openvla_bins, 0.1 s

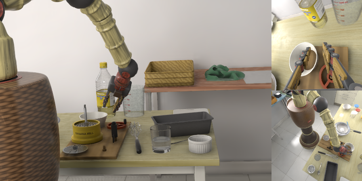R -115 66 2066, -30 57 76, 94 29 15, 37. Base. Camera 595, -6 -98 -21

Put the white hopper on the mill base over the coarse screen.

127 128 128 128 128 128 71 128 128 128
